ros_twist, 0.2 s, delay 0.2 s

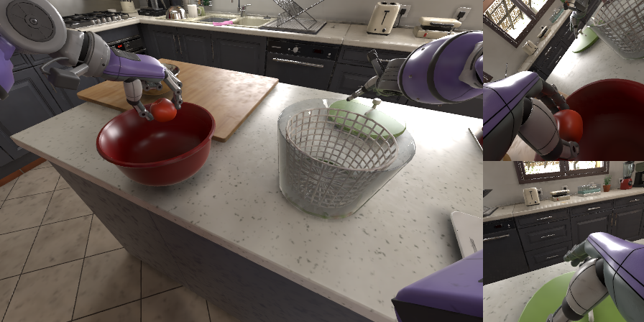R 671 -637 90, 68 -1 -74, 16 -98 15, 96, tips 15 -12 123, 21 106 124, 4 106 125, -13 107 122. L 613 3 172, 23 -12 -96, -30 94 -19, 47, tips 15 -16 124, 24 -78 125, 6 -78 125, -10 -43 56. Camera 174 -27 390, 69 -24 -68, -33 -94 0

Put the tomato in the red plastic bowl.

right_twist: {linear: {x: 0.000, y: -0.001, z: 0.000}, angular: {x: 0.00, y: 0.00, z: 0.00}}
right_gripper: {position: 0.096}
right_thumb: {thumb_x: 0.000, thumb_y: 0.000, thumb_z: 0.000}
right_index: {index_x: 0.000, index_y: 0.000, index_z: 0.000}
right_middle: {middle_x: 0.000, middle_y: 0.000, middle_z: 0.000}
right_ring: {ring_x: 0.000, ring_y: 0.000, ring_z: 0.000}
left_twist: {linear: {x: 0.000, y: -0.002, z: -0.024}, angular: {x: 0.00, y: 0.00, z: 0.00}}
left_gripper: {position: 0.032}
left_thumb: {thumb_x: 0.000, thumb_y: 0.000, thumb_z: 0.000}
left_index: {index_x: 0.000, index_y: 0.000, index_z: 0.000}
left_middle: {middle_x: 0.000, middle_y: 0.000, middle_z: 0.000}
left_ring: {ring_x: 0.000, ring_y: 0.000, ring_z: 0.000}
